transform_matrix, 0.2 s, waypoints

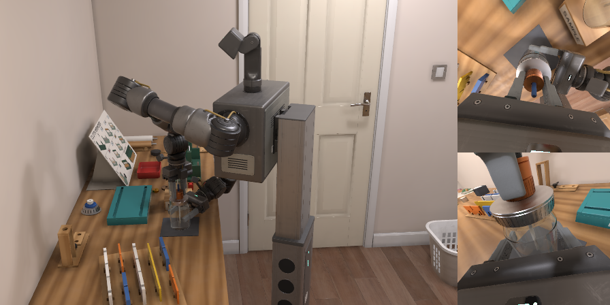R 336 59 57, 41 88 -24, 90 -43 0, 79. L 333 53 147, 0 0 -100, -47 -88 0, 35. Base. Camera -464 1656 1016, 32 -87 -37, -94 -34 -1
right matrix: 0.101 0.905 0.413 0.336 0.219 -0.426 0.878 0.059 0.970 0.001 -0.241 0.057; gripper: 0.079
left matrix: 0.884 -0.468 -0.001 0.333 -0.468 -0.884 0.000 0.053 -0.001 0.001 -1.000 0.147; gripper: 0.035
base: 0.000 0.000 0.000

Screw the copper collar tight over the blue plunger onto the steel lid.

right matrix: 0.101 0.906 0.411 0.336 0.220 -0.423 0.879 0.060 0.970 0.002 -0.242 0.057; gripper: 0.071
left matrix: 0.884 -0.468 -0.001 0.333 -0.468 -0.884 0.000 0.052 -0.001 0.000 -1.000 0.147; gripper: 0.045
base: 0.000 0.000 -0.001
